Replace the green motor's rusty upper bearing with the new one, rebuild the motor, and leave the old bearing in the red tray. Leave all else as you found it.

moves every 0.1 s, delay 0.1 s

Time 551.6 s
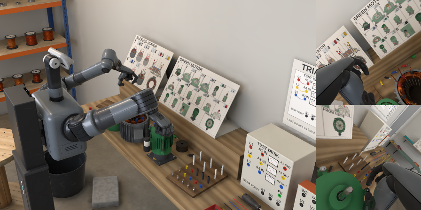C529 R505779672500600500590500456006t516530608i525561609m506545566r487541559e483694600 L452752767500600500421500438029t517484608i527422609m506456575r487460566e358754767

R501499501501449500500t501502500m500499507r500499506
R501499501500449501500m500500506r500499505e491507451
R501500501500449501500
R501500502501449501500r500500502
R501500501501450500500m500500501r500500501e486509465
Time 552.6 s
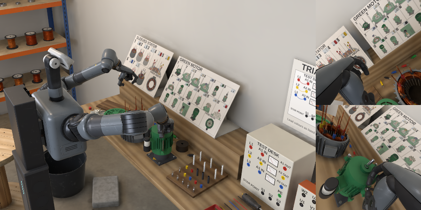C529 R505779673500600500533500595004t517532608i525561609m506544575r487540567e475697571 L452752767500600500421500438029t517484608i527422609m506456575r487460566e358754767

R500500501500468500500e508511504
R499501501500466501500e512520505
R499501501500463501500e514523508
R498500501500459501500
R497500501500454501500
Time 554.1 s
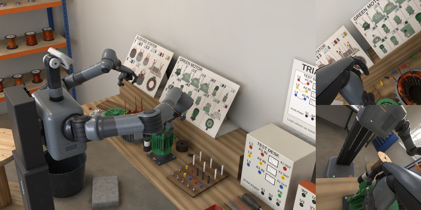C529 R504779674500600501401500512004t517532608i525561609m506544575r487540567e490714599 L452752767500600500421500438029t517484608i527422609m506456575r487460566e358754767

R500500501499501500500t501502500i500498500
Rt501505500i500495500
R500499500500502500500t500505500
Ri500495500
R499500499500502500500t500498499i500495500
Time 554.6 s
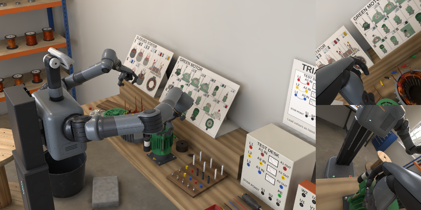C529 R504779674500600500401500514000t517535608i525556609m506544575r487540567e490714599 L453752767500600500421500438029t517484608i527422609m506456575r487460566e358754767

Rt501503498i500496498
R500501500500502499500m500500498r500500498
Rt501506498i500497498
R500500500500502500500t501506498i500496498m500500497r500500498
R500500500500505501500t501506498i500495497r500501498
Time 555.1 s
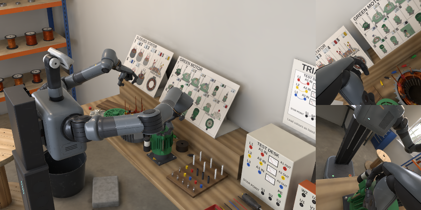C529 R504779674500600500402500518000t517535608i525555609m506544573r487540565e490714598 L452752767500600500421500438029t517484608i527422609m506456575r487460566e358754767

R501501500500523500500t501507497i499494496m500500498
R501501500500543499500e491490464
R502501500500552500500
R502500499500554500500t502509497i500492496m500500499r500500499e483484459
R502500499500554500500
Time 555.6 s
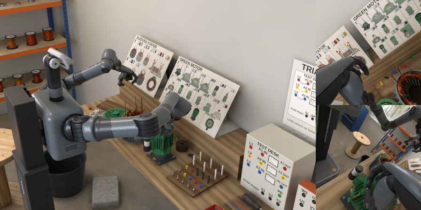C529 R505779674500600499431500572000t517535607i525556609m506544571r487541563e487711586 L452752767500600500421500438029t517484608i527422609m506456575r487460566e358754767

R502500499500552499500t502509496i499491495m500500498r500500498e480481469
R501500499500545500500
R501500499500538500500t502510495i499490493
R501500499500533500500
R501500499500533499500t502512494i499489492m500500499r500500499
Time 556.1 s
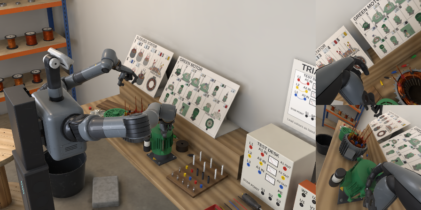C529 R505779673500600499513501599000t517536608i525556609m506544569r487541561e477702570 L452752767500600500421500438029t517484608i527422609m506456575r487460566e358754767

R500500499500533499500
R500500500501534500500t502513494i499487492e500510494
R500500500501538500500e505516498
R500500499500546500500t503514493i499487491m500500499
R500500499500552499500
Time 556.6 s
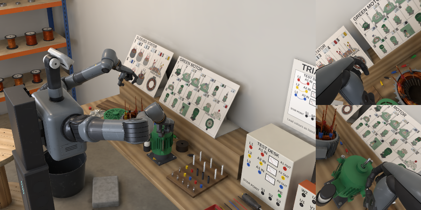C529 R505779673499600500573501568000t517536608i525555610m506544568r487541560e478706569 L453752767500600500421500438029t517484608i527422609m506456575r487460566e358754767

R500501499500555499500t503515492i499485490r500501499
R500500500500545499500
R501500500499524500500t504516491i499484489m500500499
R501500500499508500500
Rt505518490i499484488r500500499
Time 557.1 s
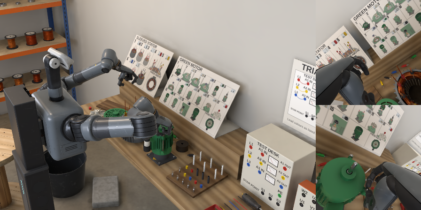C529 R505779672500600500599500514000t516535608i525555610m506544566r487542560e484707580 L452752767500600500421500438029t517484608i527422609m506456575r487460566e358754767

hold
Rt505519489i499483487m500501499r500500499
hold
R501501500500501500500t505520488i499482486r500500499
R501501500500510500500e503497511
R501501500499527500500t505521488i499481485m500500499
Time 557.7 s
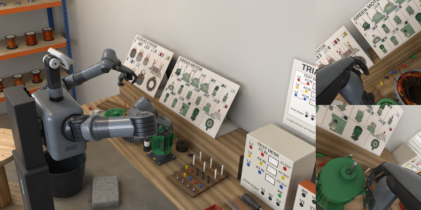C529 R505779672500600501599500511000t516536608i525555610m506545565r487542558e484707582 L452752767500600500421500438029t517484608i527422609m506456575r487460566e358754767

R500501500499540500500
R500501500499546500500t506522487i499480484m500500499r500501499e509499542
R500501500500547500500
R500501500500547500500e504501538
R500501500499544500500e500493536
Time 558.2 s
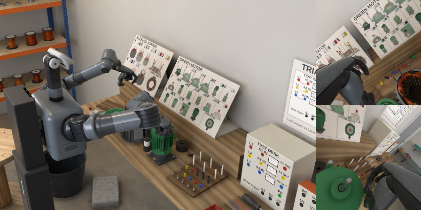C529 R504779672500600501580500441000t515535608i525555610m506545564r486543557e488706602 L452752767500600500421500438029t517484608i527422609m506456575r487460566e358755767

R499501500499536500500e496486531
R499501500499531500500e492480527
R499501499499526500500t509522486i499479483m500500499e486470528
R499500499499515500500e488476519
hold
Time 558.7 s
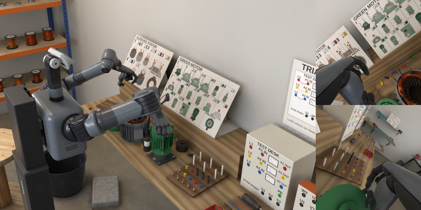C529 R504779672500600500534500406000t512536608i525555610m506545564r486543557e484695616 L453752767500600500421500438029t517484608i527422609m506456575r487460566e358754767

hold
Rt511520488i499481485e498497501
R499500499500499500500t505510495i499491494
R499500499500498500500t500499500i500501500e496493502
R499500498500498500500e496492502
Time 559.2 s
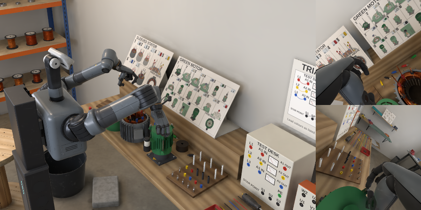C529 R504779672500600500533500406000t511536608i525555610m506545563r486543557e482693617 L453752767500600500421500438029t517484608i527422609m506456575r487460566e358754767

R499500499500498500500t500498500i500502500e497495501
R500500499500494500500t500497500i500503500e499497498
R501500500500476501500t502495500i501506500m500499503r500499502
R502500500500456501500t503497500m500499507r500498506
R501500499500447500500t504499500i500503500m500498507r500497507
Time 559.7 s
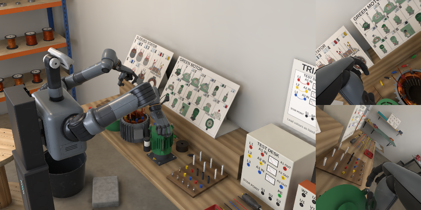C529 R504779672500600500556500417003t512532608i525559609m506544565r487542558e482691612 L453752768500600500421500438029t517484608i527422609m506456575r487460566e358754767

R501500499501444500500t503500500m500500506r500499506
R501500500501444500500t503501500m500500505r500500504
R501500501501444500500m500501504
R501500501501444501500r500500502e491510445
R501499501501444501500
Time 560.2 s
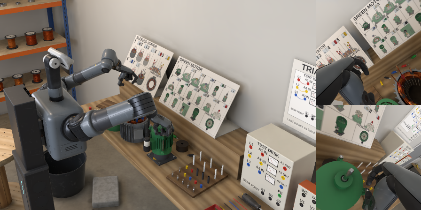C529 R505779672500600499600500504004t517532608i525561609m506544574r487541566e480693586 L453752767500600500421500438029t517484608i527422609m506456575r487460566e358754767

R501499501501444500500
R501499501501448500500
R501499501501467500500
R501499501501488500500
R501500501501498500500
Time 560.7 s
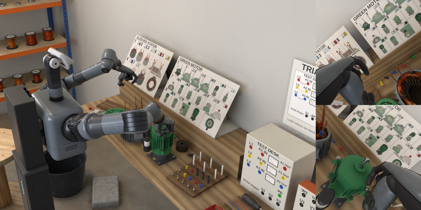C529 R505779673500600499566500575004t517532608i525561609m506544575r487541567e476697571 L453752767500600500421500438029t517484608i527422609m506456575r487460566e358754767

hold
hold
hold
hold
R500500500500501500500t500505500i499494500
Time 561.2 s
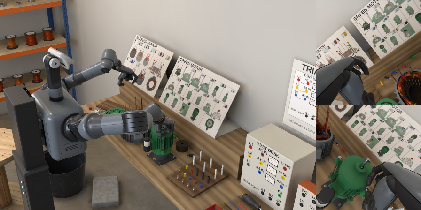C529 R505779673500600500566500575004t517532608i525561609m506544575r487541567e476698571 L453752767500600500421500438029t517484608i527422609m506456575r487460566e358754767

hold
R499500499500502500500t500500499i499494499
R500500500i499494499
R501500501500502500500t501502498i500497498
R500500500t502511495i500491494m500500498r500500498
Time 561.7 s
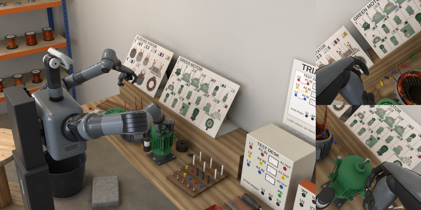C529 R505779673500600500568500574000t517533608i525554609m506544575r487541567e476698571 L453752767500600500421500438029t517484608i527422609m506456575r487460566e358754767

R499500499500501500500t503520490i499485488m500500497r500500497
R500500500500502500500t504523487i499481485
R500500500m500500497r500500497
R500500500499505500500t505524486i499480484m500500497r500500497
R500501499499522500500m500500497
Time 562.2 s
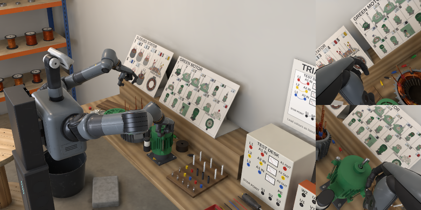C529 R505779673500600500570500572000t517534608i525555609m506544572r487541564e476698571 L452752767500600500421500438029t517484608i527422609m506456575r487460566e358754767

R500501499500540500500m500500497r500500497e510494524
R500501498500549500500
R500501498500551500500m500500497r500500497
R500501498500552499500e510489549
R500501498499551499500m500500497r500501498
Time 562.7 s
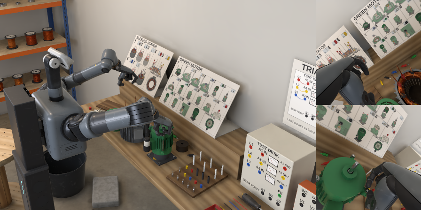C529 R505779673499600500600500502000t511536607i525554609m506544567r487541559e482693591 L452752768500600500421500438029t517484608i527422609m506456575r487460566e358754767

R499501497499551500500
R498501497500551500500e503500543
R497501497500550500500t515521486i499482485m500501499r500501499
R496500497499548499500t514522487i498480485
R495499498499530500500
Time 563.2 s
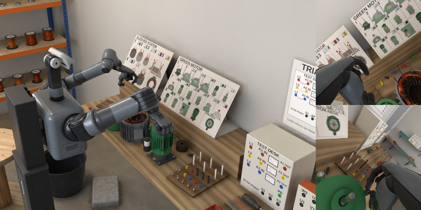C529 R505779673500600500560500420000t506540605i524550607m506545564r487542557e484694612 L453753768500600500421500438029t517484608i527422609m506456575r487460566e358754767

R495499499500510500500
Rt504491507i501512509m500499503r500499503
Rm500499507r500498506
Rm500499508r500498507
Rm500500507r500499506
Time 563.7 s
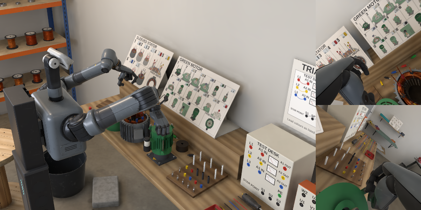C529 R504779672500600500545500411000t514549603i524542603m506544568r487541561e484695614 L452752767500600500421500438029t517484608i527422609m506456575r487460566e358754767

Rr500500504 L499500500
Rm500500503
hold
R500500500t503493504r500500501
Rt502492504i501509506
hold
Rt501492503i501510505
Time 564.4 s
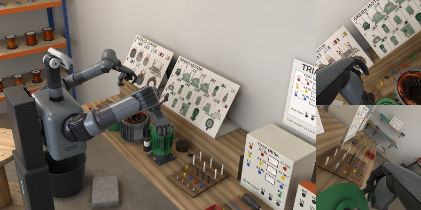C529 R504779672500600500545500411000t513549603i524543604m506543574r487540566e484695614 L452752767500600500421500438029t517484608i527422609m506456575r487460566e358754767

Rt501491503i501510505
hold
Rt500490503i501510505
Ri501511506
hold
Rt500491503i501510505
Rt500493502
Rt500498500i500504502
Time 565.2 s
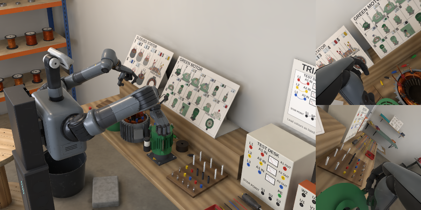C529 R504778672500600500545500411000t512539606i524551607m506544575r487540566e484694614 L452752767500600500421500438029t517484608i527422609m506456575r487460566e358754767

Rt501497500i500506502
Rt502492501i501511503
Rt502490501i501513503
Rt502492501i501509501
Rt502495502i500503500
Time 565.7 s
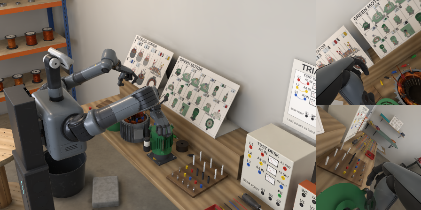C529 R504779672500600500545500411007t514530607i525563609m506544575r487540566e484695614 L452752767500600500421500438029t517484608i527422609m506456575r487460566e358754767

R500498500t502499501
R500492500i500499500
R500487501500498500500t501501500
R501485502500494500500
R502486503500486500500
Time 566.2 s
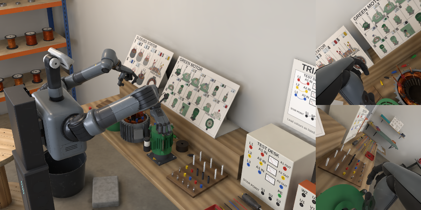C529 R504774673500600500549500413007t516530608i525563609m506544575r487540566e483693612 L452752767500600500421500438029t517484608i527422609m506456575r487460566e358754767

R503492505500476500500t501501500i500499500
R503498507500469500500
R503500508500467500500e499497483
R503500508501466500500e499498481
R503500508501466500500e499500478
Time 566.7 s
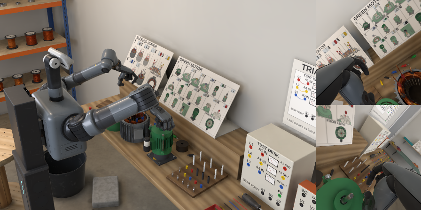C529 R506772676500600500587500451006t517530608i525562609m506544575r487540566e482691604 L452752767500600500421500438029t517484608i527422609m506456575r487460566e358754767

R504500508500466501500e499502476
R504500508500465501500e499504475
R504500508501466500500e499505474
R504500508501467500500e498506475
R503500508501466500500e498508476
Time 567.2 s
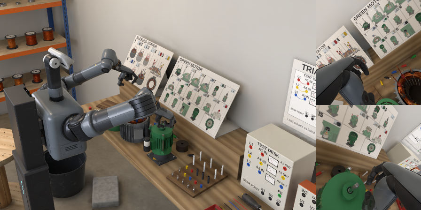C529 R508772681500600499599500513006t517531608i525562609m506544575r487540566e482693592 L452752767500600500421500438029t517484608i527422609m506456575r487460566e358754767

R503501508501466501500e497507477
R504501507501466501500e496504481
R505500508500466501500e497505484
R504499508501467500500e498504489
R504500508501466500500
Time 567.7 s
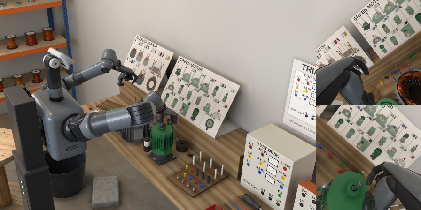C529 R510772685500600499572500569006t517531608i525562609m506544575r487540566e480696583 L452752767500600500421500438029t517484608i527422609m506456575r487460566e358754767

R504500508500465501500
R504501508500466501500
R505500509500466500500
R504500509500467500500
R503499509500467500500
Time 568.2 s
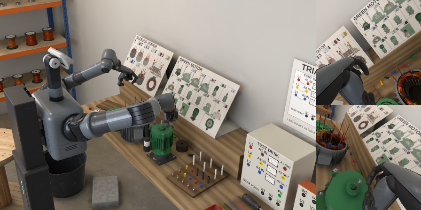C529 R512772690500600499518501598006t517531608i525562609m506544575r487540566e482697586 L452752767500600500421500438029t517484608i527422609m506456575r487460566e358754767

R503500508500466501500
R503500508501465501500
R502500509501465501500e512521525
R502500509501465500500e510518530
R503499509500465500500e508518535
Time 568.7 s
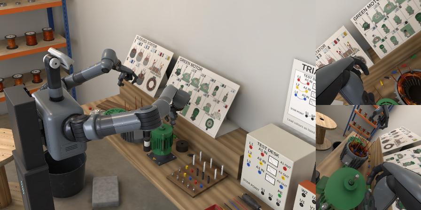C529 R514772695500600500456500590006t517531608i525562609m506544575r487540566e489708597 L452752767500600500421500438029t517484608i527422609m506456575r487460566e358754767

R504500508500465500500e506518539
R504500508500466500500e503516543
R503502508500467500500e499514545
R503504508500470500500
R503507506500476500500
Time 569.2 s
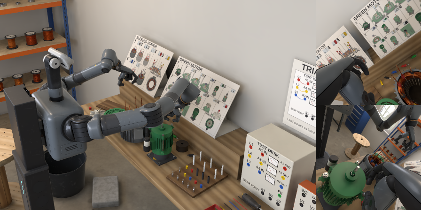C529 R516773699499600500412499548006t517531608i525562609m506544575r487540566e489717620 L452752767500600500421500438029t517484608i527422609m506456575r487460566e358754767

R502510502500487500500
R501512500500496499500
R501511499
R500508499
R499504500
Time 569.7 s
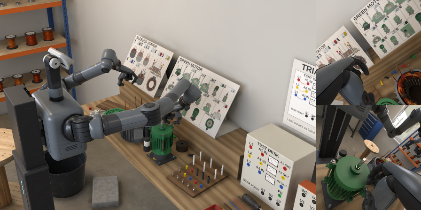C529 R516778700500600500407500537006t517531608i525562609m506544575r487540566e489721625 L452752767500600500421500438029t517484608i527422609m506456575r487460566e358754767

hold
R500500500
hold
Rt500503500i500496500
Rt500504500i500495500
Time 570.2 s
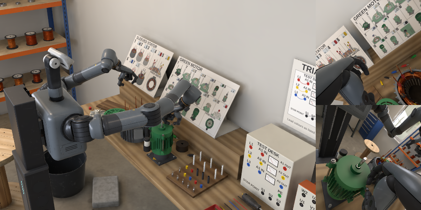C529 R516779700500600500407500537005t517531608i525561609m506544575r487540566e489721625 L452752767500600500421500438029t517484608i527422609m506456575r487460566e358754767

R500500500500501500500i500495500
R500500500500502500500t500503500i500495500
R500500499500502500500t500503500i500495500
R499500499500502500500t500498500i499495500
R499500500t501501499i500498499
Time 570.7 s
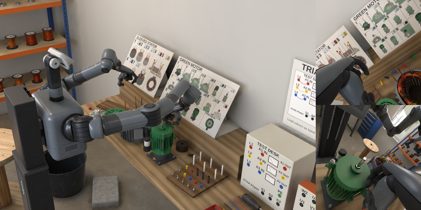C529 R516778700500600500408500540000t517534608i525555610m506544575r487540566e489721624 L452752767500600500421500438029t517484608i527422609m506456575r487460566e358754767

R500500500500501500500t502510494i499491493m500500498r500500498
R501500500500502500500t503517491i499486489m500500497r500500497
R500500500500502500500
R500500500500508500500t503517491i499485489m500500497r500500497
R501500500500528500500m500500497r500500497e505488470
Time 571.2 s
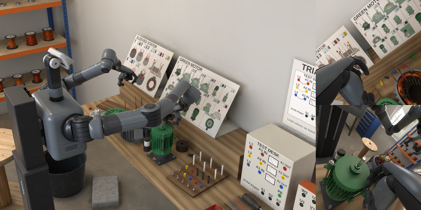C529 R516779700500600500411500545000t517534608i525555609m506544571r487540563e489721622 L452752767500600500421500438029t517484608i527422609m506456575r487460566e358754767

R502500500500546500500i499484489m500500497
R502500499500553500500t503518491m500500497r500500497
R502500499500552500500t503520489i499482486m500500497e495473458
R501500499500548500500t504522487i499480484m500500497r500501497
R501500498500542500500m500500497e488464484
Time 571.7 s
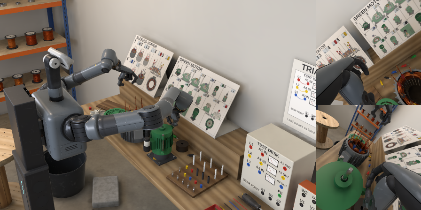C529 R517779700500600499479501598000t517535608i525555610m506544567r487541559e489708600 L452752767500600500421500438029t517484608i527422609m506456575r487460566e358754767

R501500499500538500500t504522487i498479484m500500497r500501498
R501500499500532499500m500501498r500501498
R501500498500528499500
R501500498500527500500e489476508
R500501498499529500500e498496499
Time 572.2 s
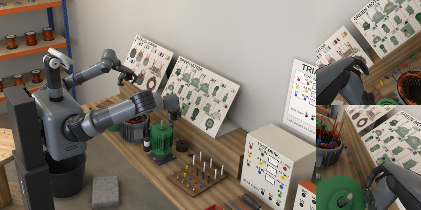C529 R517778699500600500537500593000t517535608i525555610m506545564r487542556e482690601 L452752768500600500421500438029t517484608i527422609m506456575r487460566e358754767

R500501498499534500500e507515492
R501501498500537499500
R501501498500542499500
R500501498500549499500
R500501498500553499500
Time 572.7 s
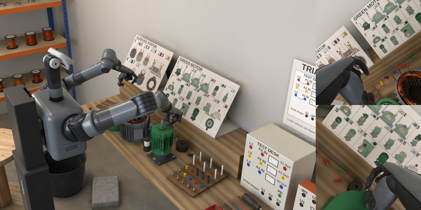C529 R517778699500600500590500544000t515535608i525555610m506545564r487542556e484694604 L452752767500600500421500438029t517484608i527422609m506456575r487460566e358754767

R500502497500555500500e498500543
R500502497499541500500
R500502498499519500500
R500502498499505500500
hold
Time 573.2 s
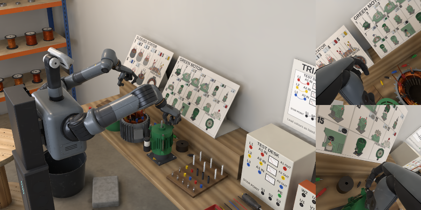C529 R517778699500600501599500489000t513535608i525555610m506545564r487542556e483694617 L452752768500600500421500438029t517484608i527422609m506456575r487460566e358754767

Rt509522486i499479482r500501500
hold
R500502497500502500500
R500502497500514500500
R500502497499531501500e496504527
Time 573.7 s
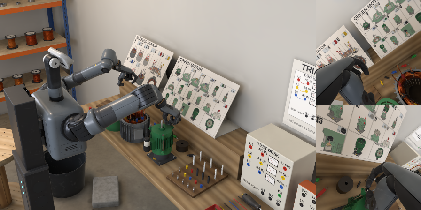C529 R517778698501600501598500481000t514535608i525555610m506545564r486543556e483695619 L452752767500600500421500438029t517484608i527422609m506456575r487460566e358754767

R499502497499542501500
R499502498499546500500
R499501499499546500500e492515536
R498501499499547500500
R498501499499546500500e490518532
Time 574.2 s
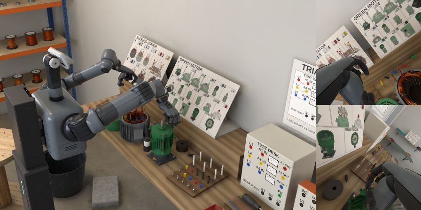C529 R516778698500600500553500415000t514535608i525555610m506545564r486543556e479701637 L452752767500600500421500438029t517484608i527422609m506456575r487460566e358754767

R498501499499546500500e484513534
R498501499500535500500e484506528
R497500499500516500500
Rt512523486
hold
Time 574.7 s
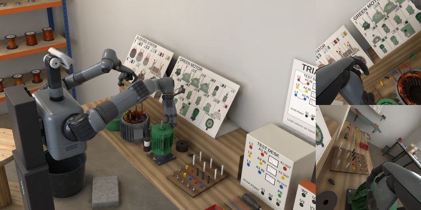C529 R517779698501600500507500400000t512535608i525554610m506545564r486543556e474705648 L453752767500600500421500438029t517484608i527422609m506456575r487460566e358754767

Rt511522487i498480484
Rt506511495i499489493
Rt499500500i500499500
Rt500499500i500501500
Rt500498500i500503500
Rt500498500i500503500
